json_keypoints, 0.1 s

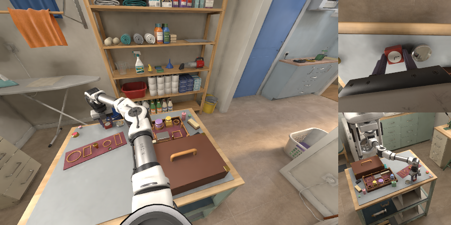R 882 236 37, 0 0 -100, 24 -97 0, 43. Base. Camera 253 -22 569, 75 -20 -62, -26 -97 0
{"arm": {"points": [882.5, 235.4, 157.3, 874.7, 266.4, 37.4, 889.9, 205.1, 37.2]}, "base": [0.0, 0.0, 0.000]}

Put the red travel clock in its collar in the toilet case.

{"arm": {"points": [882.2, 234.5, 196.3, 875.9, 260.2, 76.4, 888.1, 209.3, 76.3]}, "base": [0.0, -0.2, 0.000]}
